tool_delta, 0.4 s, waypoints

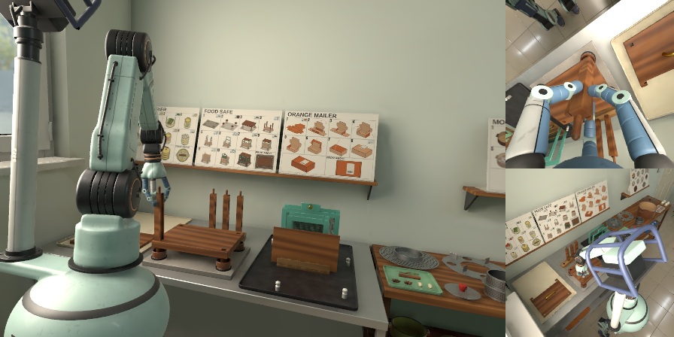R -350 295 1107, 5 100 1, -22 1 97, 18, tips 0 -21 145, 4 2 145, -22 13 146. Base. Camera 533, 1 14 99, 100 -5 0

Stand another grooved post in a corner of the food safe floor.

R500500500500500500538t500487501i525515501m490506500 B500500500
